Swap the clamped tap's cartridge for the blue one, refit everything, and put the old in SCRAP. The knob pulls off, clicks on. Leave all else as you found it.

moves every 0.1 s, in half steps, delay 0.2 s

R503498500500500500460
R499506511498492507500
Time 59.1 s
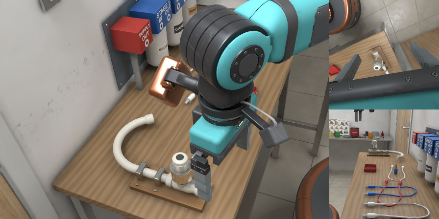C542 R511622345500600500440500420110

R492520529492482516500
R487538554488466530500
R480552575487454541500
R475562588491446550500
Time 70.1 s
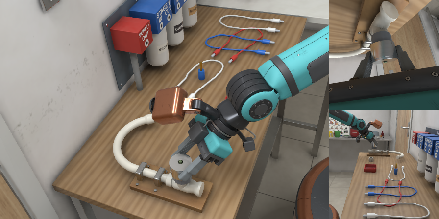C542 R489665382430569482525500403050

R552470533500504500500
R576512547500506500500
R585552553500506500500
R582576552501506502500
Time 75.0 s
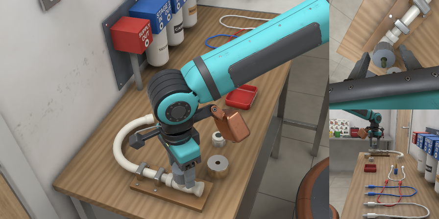C542 R491672383500600500454500589066

R503496500500500500460
R503498500500500500460
R503498500500500500490
R503498500500500500490
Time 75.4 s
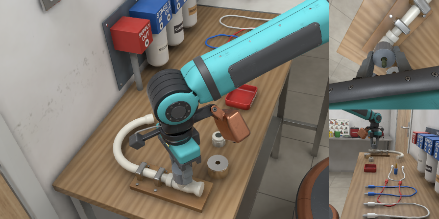C542 R491672383500600500454500589042

R503496500500482500490
R503496500500440500500
R503494500500396500500
R503492500500370500500
R503492500500364500500
R503492500500366500500
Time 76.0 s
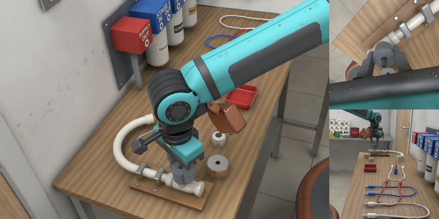C542 R491672383500600500431500572042

R503492500500366500500
R503492500500366500500
R503492500500364500500
R503492500500364500500
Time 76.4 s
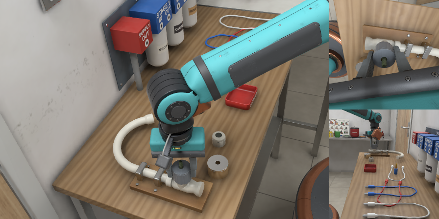C542 R491672383500600500400500497042

R503492500500364500500
R503492500500366500500
R503492500500366500500
R503492500500366500500
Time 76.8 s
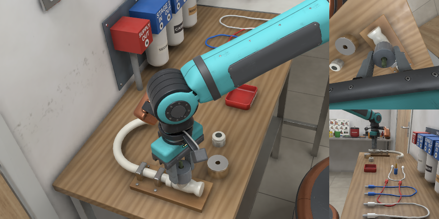C542 R491672383500600500435500424042

R503492500500364500500
R503492500500364500500
R503492500500366500500
R503492500500366500500
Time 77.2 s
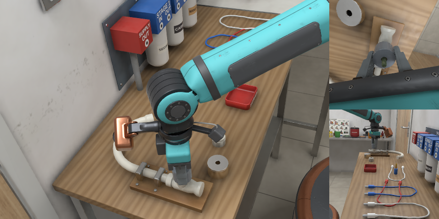C542 R491672383500600500513500401042

R501492502500366500500
R501492502500364500500
R501492502500364500500
R503492500498364501500
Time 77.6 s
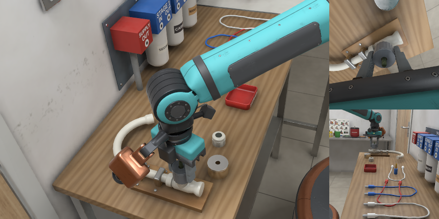C542 R491672383500600500582500442042

R503492500498366501500
R503492500500366500500
R503492500500366500500
R503492500500366500500
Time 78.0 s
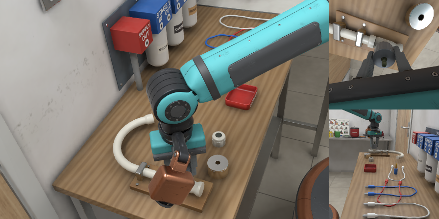C542 R491672383500600500598500522042

R501492502500364500500
R501492502498364501500
R501492502500382500500
R503492500500426500500
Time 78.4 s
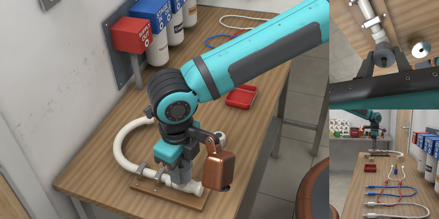C542 R491672383500600500550500587042

R503492500500468500500
hold
hold
hold
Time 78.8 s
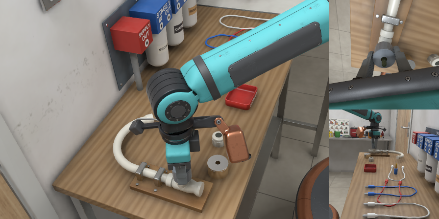C542 R491672383500600500498500600042

R503492500498500501514
hold
hold
hold
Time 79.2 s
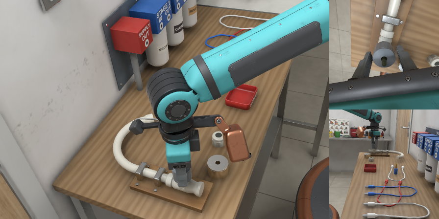C542 R491671383500600500498500600056

R501500502500516500500
R503500500500558500500
R503500500500600500500
R502500499500626500500
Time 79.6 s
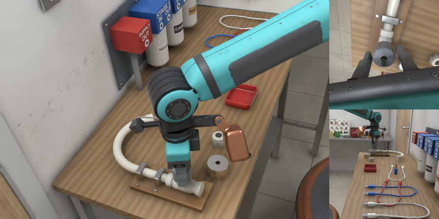C542 R491671383500600500503500600056

R503500500500632500500
R503500500500632500500
R503498500500632500500
R503498500498632501500
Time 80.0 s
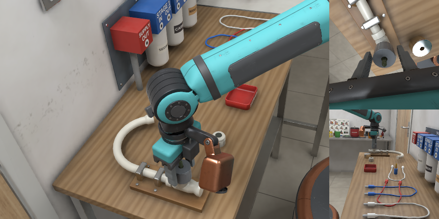C542 R491672383500600500570500572056

R503496500498632501500
R503496500498632501500
R503496500500632500500
R503498500500632500500
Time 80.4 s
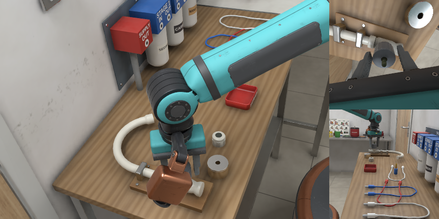C542 R491672383500600500600500498056

R503498500500632500500
R503498500501632502500
R503496500501632502500
R503496500501632502500
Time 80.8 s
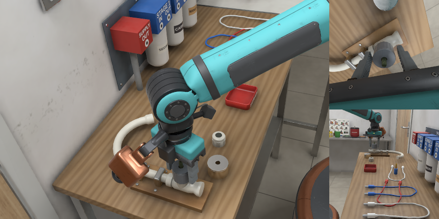C542 R491672383501600500567499426056

R503496500500632500500
R503498500500632500500
R503498500500632500500
R503498500500632500500
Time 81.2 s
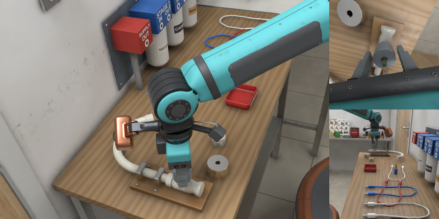C542 R491672383500600500492500400056

R503496500500632500500
R502498499502632499500
R502498499502614499500
R502498499502572499500
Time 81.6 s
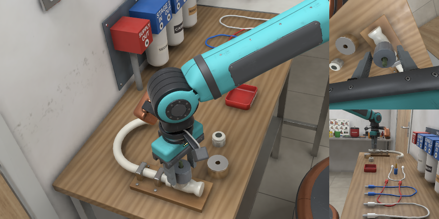C542 R491672383500600499422499438056

R503496500500532500500
hold
hold
hold
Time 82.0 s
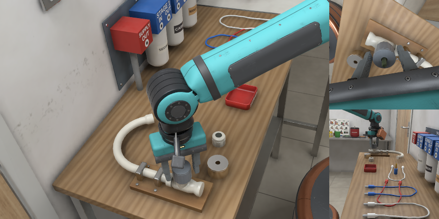C542 R491672383500600500403500476056

R501498502500498500460
R501498502500498500460
R501498502500500500460
R503498500500500500490
R503496500500484500490
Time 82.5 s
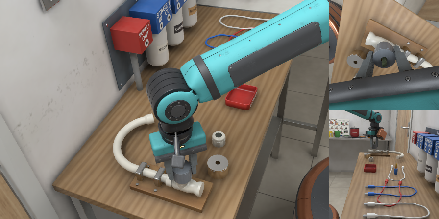C542 R491672383500600500403500475042

R503496500500442500490
R503494500500400500500
R503492500500374500500
R503492500498368501500
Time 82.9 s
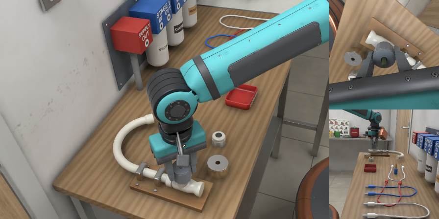C542 R491672383500600500410500457042

R503492500498368501500
R503492500498368501500
R503492500498368501500
R503492500498368501500
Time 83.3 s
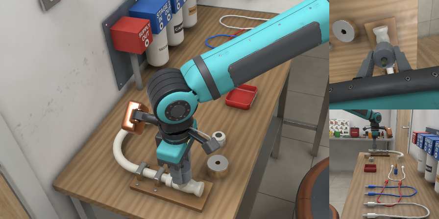C542 R491672383500600500469500405042

R503492500498368501500
R503492500500368500500
R503492500500368500500
R503492500500368500500
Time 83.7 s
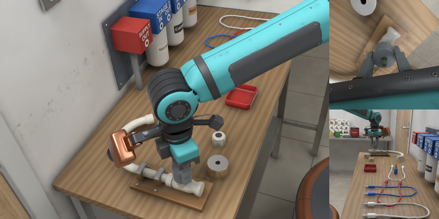C542 R491672383500600500548500412042

R503492500500368500500
R503492500499368498500
R503492500499368498500
R503492500500368500500
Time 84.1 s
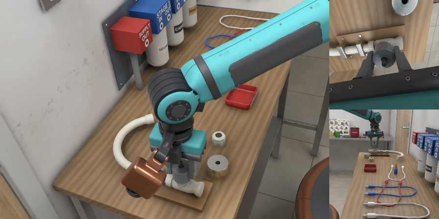C542 R491671383500600500597500474042

R503492500500368500500
R504492499500368500500
R504492499500368500500
R504492499500368500500
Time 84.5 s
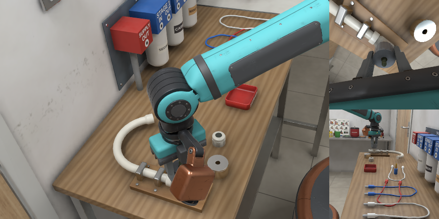C542 R491671383500600500585500553042

R504492499500368500500
R503492500500384500500
R503492500500426500500
hold
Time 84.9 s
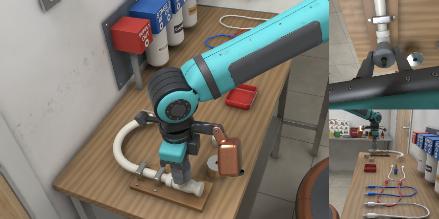C542 R491671383500600500520500598042

hold
hold
R504492499500500500514
hold
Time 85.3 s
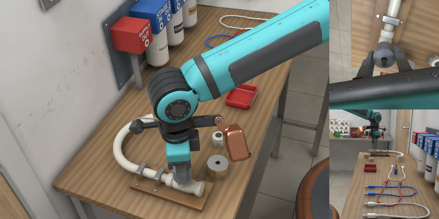C542 R491671383500600500498500600042

hold
hold
R501500502500504500500
R501500502500536500500
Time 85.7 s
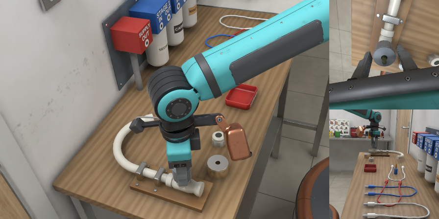C542 R491671383500600500498500600056

R501500502500580500500
R501500502500616500500
R503500500500630500500
R503500500500632500500
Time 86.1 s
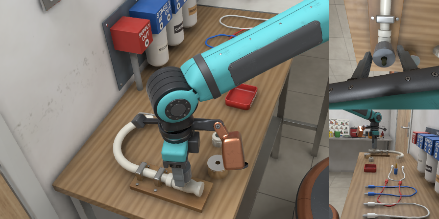C542 R491671383500600500526500597056

R503500500500632500500
R503498500500632500500
R503498500498632501500
R503496500498632501500
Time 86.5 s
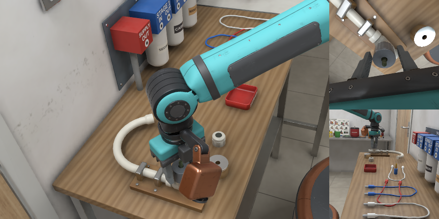C542 R491672383500600500588499547056

R503496500498632501500
R503496500500632500500
R503498500501632502500
R503498500501632502500
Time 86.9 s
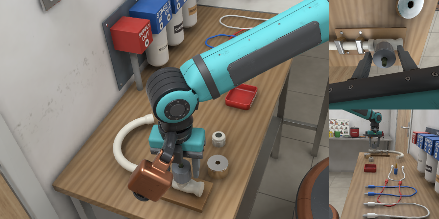C542 R491671383500600499595499468056

R503498500501632502500
R503496500500632500500
R501496502500632500500
R503496500500632500500
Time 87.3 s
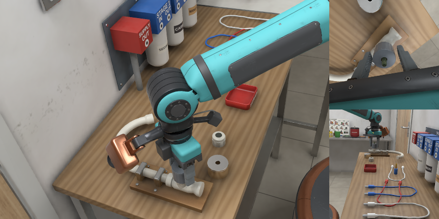C542 R491672383500600500542500409056

R503498500500632500500
R503498500500632500500
R503498500500632500500
R503498500502632499500
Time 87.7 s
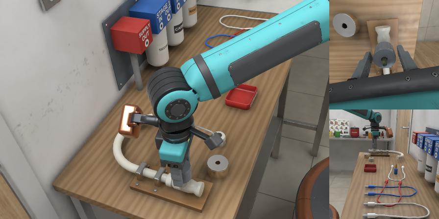C542 R491671383500600499462499407056

R503496500502628499500
R502498499502594499500
R500496500500550500500
R503498500500516500500
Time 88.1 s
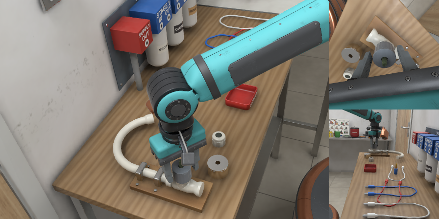C542 R491671383500600500407500463056

hold
hold
R503496500500498500460
R503496500500498500460
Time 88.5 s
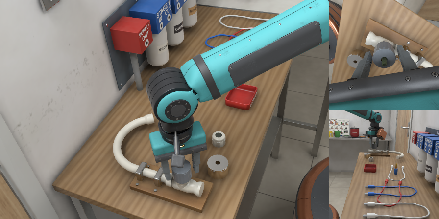C542 R491672383500600500403500476056

R503496500500500500460
R503498500500500500490
R503498500500498500490
R503496500500464500490
R503494500500420500500
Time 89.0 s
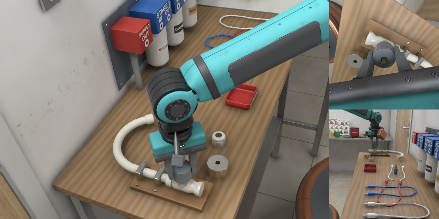C542 R491671383500600500403500475041

R503492500500382500500
R503492500500370500500
R503492500498368501500
R503492500498368501500
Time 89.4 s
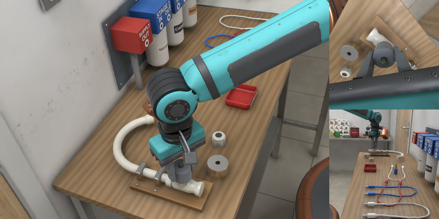C542 R491671383500600500420500440041

R503492500498368501500
R503492500500368500500
R503492500500368500500
R503492500500368500500
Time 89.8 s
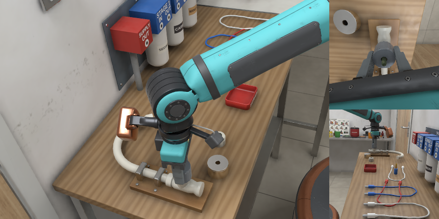C542 R491671383500600500489500401041

R504492502498368501500
R504492502500368500500
R504492502500368500500
R504492502500368500500
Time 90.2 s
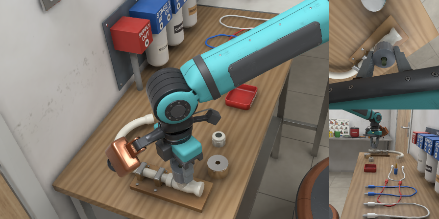C542 R491671383500600500564500424041

R504492502500368500500
R502492503500368500500
R502492503500368500500
R501492502500368500500
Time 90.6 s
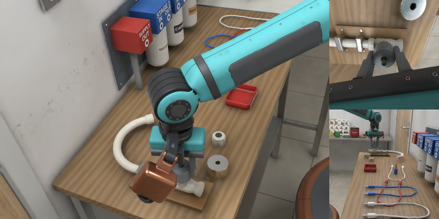C542 R491671383500600500600500495041

R501492502500368500500
R501492502500368500500
R501492502500368500500
R501492502500372500500
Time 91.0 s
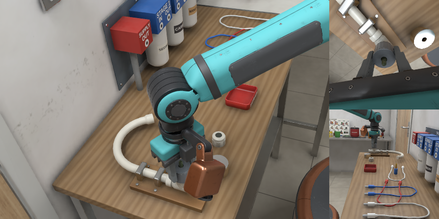C542 R491671383500600500572500569041

R501492502500404500500
R501492502500448500500
hold
hold
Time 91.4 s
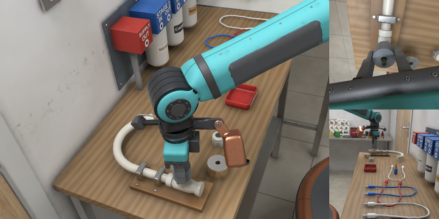C542 R491671383500600500505500600041

hold
R501492502500502500514
hold
hold
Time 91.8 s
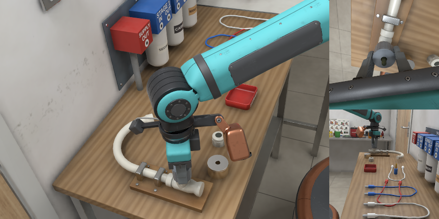C542 R491671383500600500497500600041

hold
R503498500500516500500
R503500500500558500500
R503500500500600500500
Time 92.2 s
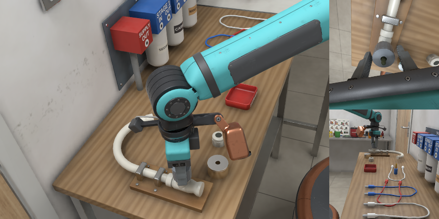C542 R491670383500600500498500600055

R502500499500626500500
R503500498500632500500
R504498499500632500500
R503498500500632500500
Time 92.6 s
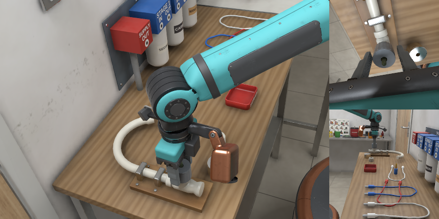C542 R491671383500600500554500584055

R503498500500632500500
R503498500498632501500
R503498500498632501500
R503496500501632502500
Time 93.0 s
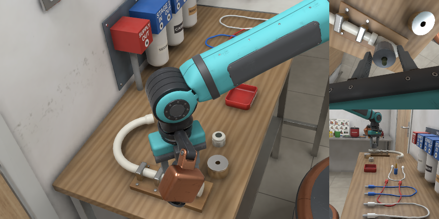C542 R491671383501600500598499518055

R503496500501632502500
R503496500501632502500
R503496500500632500500
R501498502500632500500
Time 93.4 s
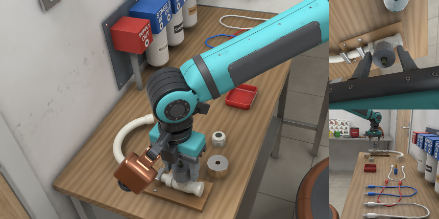C542 R491671383500600500581500441055

R501498502500632500500
R503498500501632502500
R504496499501632502500
R503496500500632500500
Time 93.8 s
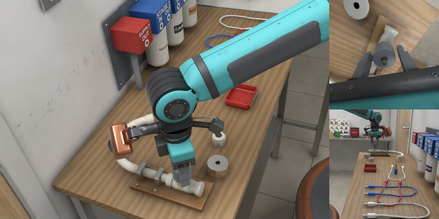C542 R491671383500600500512500401055

R503498500500632500500
R501498502500632500500
R502498499502630499500
R502496499500614500500
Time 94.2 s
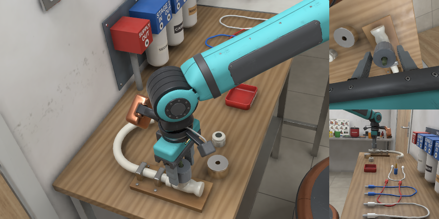C542 R491671383500600499436500423055

R503496500500572500500
R503496500500532500500
hold
hold
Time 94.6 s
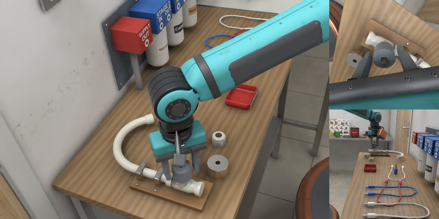C542 R491671383500600500403500474055

hold
R503498500500500500460
R503498500500500500460
R503498500500500500460
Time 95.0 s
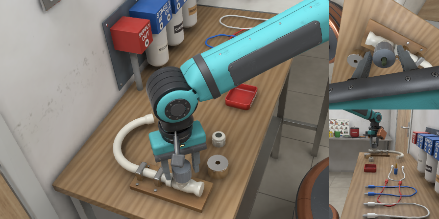C542 R491671383500600500403500475055

R503498500500500500490
R503496500500482500490
R503496500500442500490
R503494500500400500500
R503492500500376500500
